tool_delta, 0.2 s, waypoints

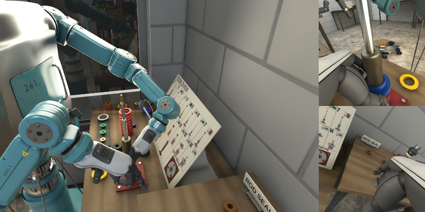R -95 409 328, 2 99 13, 99 0 -16, 72, tips 15 -12 123, 16 105 124, 6 44 74. L -106 527 532, -52 85 12, 24 1 97, 34, tips 15 -13 124, 14 -81 125, 7 -44 65. Base. Camera 1329, 0 51 86, 100 0 0

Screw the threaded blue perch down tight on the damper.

R500500500500500500499t500500500i500500500m500500500 L500501501489500516499t500501500i500499500m500500502 B500500500
